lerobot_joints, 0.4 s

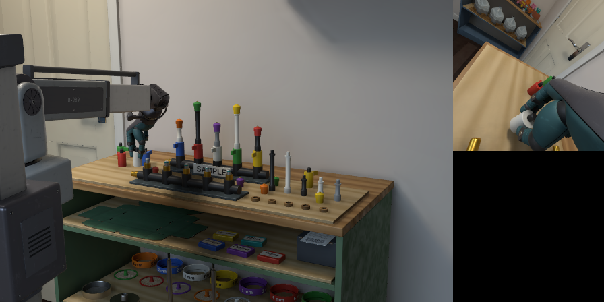R joints 1 83 223 35 -66 -68, 794 88 921, 0 0 -100, 54 84 0, 21, tips 14 27 122, 25 62 123, 7 64 123, -8 29 65, -17 31 57. Torso joints 711. Base. Camera -946 -863 1384, 92 33 -23, 34 -94 -1
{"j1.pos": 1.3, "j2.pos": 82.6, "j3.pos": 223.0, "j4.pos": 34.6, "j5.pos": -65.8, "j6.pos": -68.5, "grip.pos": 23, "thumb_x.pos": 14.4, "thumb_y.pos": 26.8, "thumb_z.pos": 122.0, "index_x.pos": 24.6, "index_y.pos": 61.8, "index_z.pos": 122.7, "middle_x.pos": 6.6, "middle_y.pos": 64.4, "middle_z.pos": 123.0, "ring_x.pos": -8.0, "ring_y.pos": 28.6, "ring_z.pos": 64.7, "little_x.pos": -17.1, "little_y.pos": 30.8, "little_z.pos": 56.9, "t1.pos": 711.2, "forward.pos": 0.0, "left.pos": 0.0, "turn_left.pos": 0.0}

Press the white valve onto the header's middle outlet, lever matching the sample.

{"j1.pos": 1.9, "j2.pos": 83.8, "j3.pos": 181.6, "j4.pos": 28.6, "j5.pos": -58.0, "j6.pos": -51.6, "grip.pos": 7, "thumb_x.pos": 19.0, "thumb_y.pos": 57.4, "thumb_z.pos": 109.0, "index_x.pos": 21.1, "index_y.pos": 46.3, "index_z.pos": 117.8, "middle_x.pos": 5.5, "middle_y.pos": 48.3, "middle_z.pos": 115.9, "ring_x.pos": -8.6, "ring_y.pos": 29.2, "ring_z.pos": 63.3, "little_x.pos": -16.1, "little_y.pos": 30.8, "little_z.pos": 57.8, "t1.pos": 711.1, "forward.pos": 0.0, "left.pos": 0.0, "turn_left.pos": 0.0}
